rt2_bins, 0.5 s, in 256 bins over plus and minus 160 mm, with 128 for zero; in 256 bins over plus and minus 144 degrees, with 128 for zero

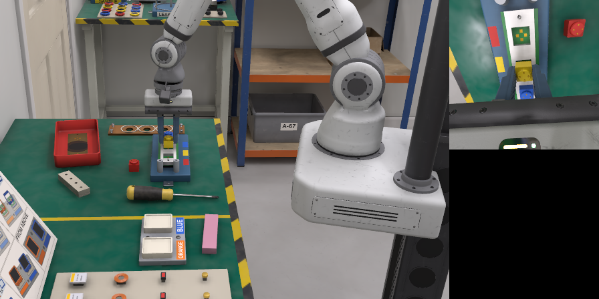R 492 -15 63, 1 0 -100, 96 27 1, 23. Base. Camera 135 1241 691, 15 -88 -45, -98 -19 4

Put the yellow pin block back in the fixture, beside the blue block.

0 128 128 120 128 128 128 214 128 128 128
